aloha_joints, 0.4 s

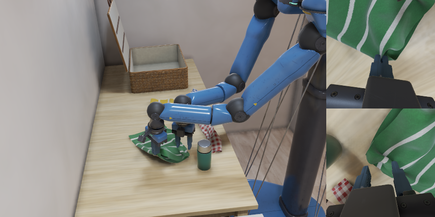R joints -31 24 76 0 -99 -32, 508 39 54, 0 0 -100, 89 -46 0, 44. L joints -10 34 62 6 -91 -135, 642 88 78, 7 -12 -99, -55 82 -14, 3. Torso joints 716. Base. Camera 656 1140 926, -5 -86 -52, -99 9 -6
[-0.183, 0.597, 1.085, 0.102, -1.586, -2.361, 0.03, -0.536, 0.414, 1.318, 0.001, -1.736, -0.562, 0.47, 0.716, 0.000, 0.000, 0.000]

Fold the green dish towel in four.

[-0.183, 0.596, 1.086, 0.102, -1.587, -2.360, 0.06, -0.533, 0.422, 1.311, 0.000, -1.738, -0.853, 0.47, 0.716, 0.000, 0.000, 0.000]
